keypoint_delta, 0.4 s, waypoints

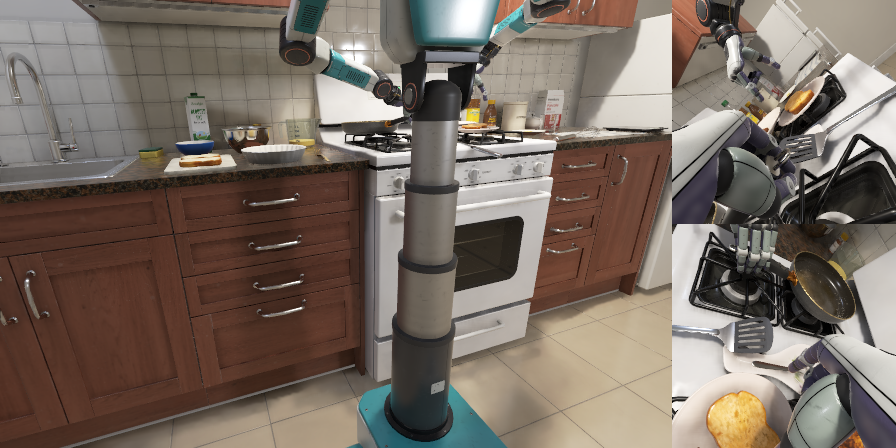R 525 -1 1444, 20 98 -4, -96 21 20, 64, tips 15 -10 122, 16 103 119, 6 37 88, -9 31 80, -19 33 73. L 283 72 1313, 26 91 33, -77 40 -50, 0, tips 16 -48 119, 21 -60 121, 4 -56 122, -12 -65 119, -27 -74 108. Camera 1075, -1 32 95, 100 3 0

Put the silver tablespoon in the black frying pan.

R495496513470505475519497498t500515497i499488503m500500499r500500499l501499498 L501499501t500501500i500499500m500499500r500499500l500498500
